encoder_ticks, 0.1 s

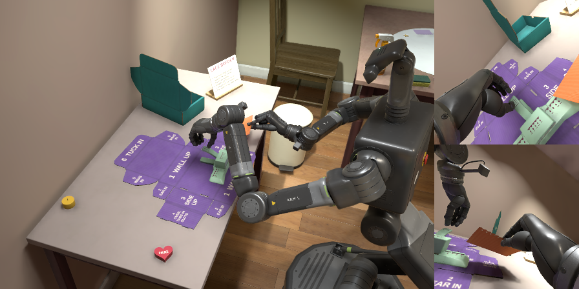R joints 54 35 -79 118 -53 -65 109, 539 -26 890, 85 37 -37, 43 -10 90, 0, tips 15 43 126, 16 54 126, 6 45 63, -10 43 56, -22 42 51. L joints 64 23 -31 96 29 -93 27, 628 166 894, 9 -1 -100, -99 9 -9, 21, tips 15 -27 125, 21 -62 126, 4 -62 125, -13 -64 122, -28 -60 109. Torso joints 188. Base. Camera -39 1136 1861, 41 -65 -64, -84 -55 2
2667,2448,1149,3394,1440,1313,3284,0,15,43,126,16,54,126,6,45,63,-10,43,56,-22,42,51,2774,2307,1694,3137,2377,990,2361,21,15,-27,125,21,-62,126,4,-62,125,-13,-64,122,-28,-60,109,188,0,0,2048

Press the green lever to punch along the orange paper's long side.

2667,2449,1149,3394,1439,1313,3284,0,16,57,122,18,42,122,6,45,64,-11,44,55,-22,42,51,2774,2308,1693,3138,2378,991,2359,12,15,-32,125,21,-56,126,4,-57,125,-13,-58,122,-28,-55,109,188,0,0,2048
